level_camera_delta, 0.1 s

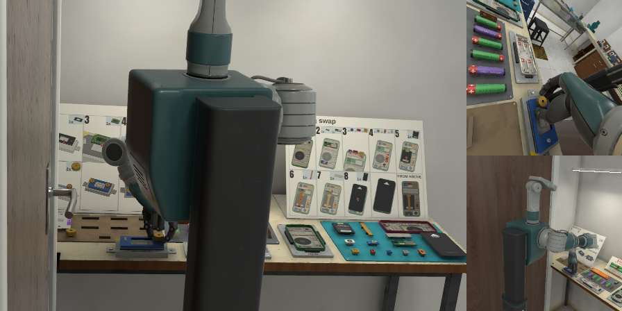R -118 726 1670, 4 100 -3, 87 -5 -48, 29, tips 15 24 125, 23 68 126, 7 69 126, -10 41 66, -21 39 60. Base. Camera 768, 3 29 96, 100 -9 0

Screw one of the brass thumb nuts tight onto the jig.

R500500499500500500494t500504500i500495500m500496500r500500500l500500500 B500500500
